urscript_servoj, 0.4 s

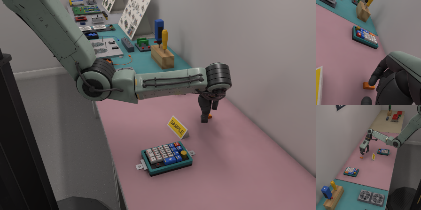R joints -6 22 76 39 -92 -80, 592 186 45, 0 5 -100, 2 100 5, 15, tips 22 32 129, 23 80 131, 8 53 90, -13 49 80. Torso joints 764. Base. Camera 533 -620 603, -12 83 -54, 99 14 0
servoj([-0.0970, 0.3873, 1.3279, 0.6890, -1.6062, -1.3923])
rq_move(221)
set_thumb([0.022, 0.032, 0.129])
set_index([0.023, 0.080, 0.131])
set_middle([0.008, 0.053, 0.090])
set_ring([-0.013, 0.049, 0.080])
set_torso([0.764])
set_base([0.000, 0.000, 0.0000])

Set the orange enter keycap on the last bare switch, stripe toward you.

servoj([-0.1822, 0.5940, 0.9480, 0.6781, -1.6269, -1.6902])
rq_move(226)
set_thumb([0.022, 0.033, 0.128])
set_index([0.023, 0.079, 0.130])
set_middle([0.008, 0.052, 0.089])
set_ring([-0.013, 0.049, 0.079])
set_base([0.000, 0.000, 0.0002])
